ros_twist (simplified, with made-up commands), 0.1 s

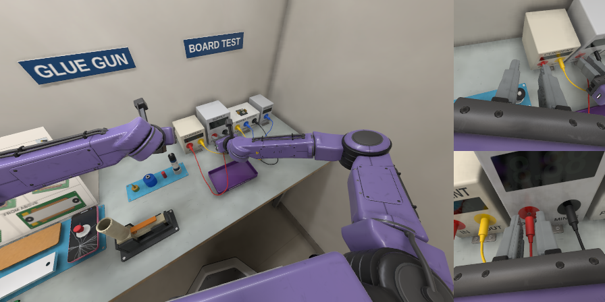R 650 -91 840, 85 28 -45, 32 -95 0, 22. L 555 97 978, 76 -7 -64, -9 -100 0, 30. Base. Head -13 48. Camera 127 -18 1334, 65 -15 -74, -23 -97 0

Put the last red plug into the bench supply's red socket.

right_twist: {linear: {x: -0.132, y: -0.038, z: -0.081}, angular: {x: 0.00, y: 0.00, z: -0.08}}
right_gripper: {position: 0.022}
left_twist: {linear: {x: 0.000, y: 0.000, z: 0.000}, angular: {x: 0.00, y: 0.00, z: 0.00}}
left_gripper: {position: 0.030}
cmd_vel: {linear: {x: 0.000, y: 0.000}, angular: {z: 0.00}}
head: {pan: 0.00, tilt: 0.00}
